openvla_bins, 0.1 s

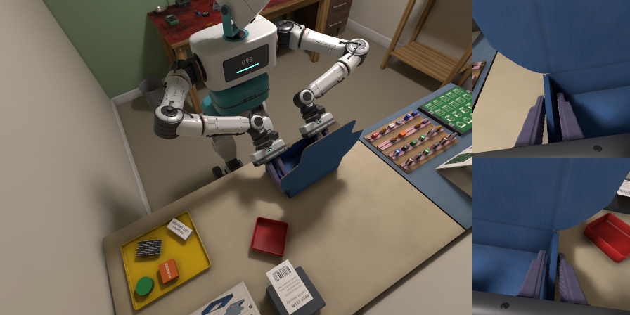R 182 108 875, 46 88 7, -85 46 -25, 22. L 378 1 928, 47 88 8, -85 48 -21, 22. Base. Camera 824, -10 -59 -80

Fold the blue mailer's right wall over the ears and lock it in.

125 117 118 129 129 128 43 125 118 118 128 128 128 43 128 128 128
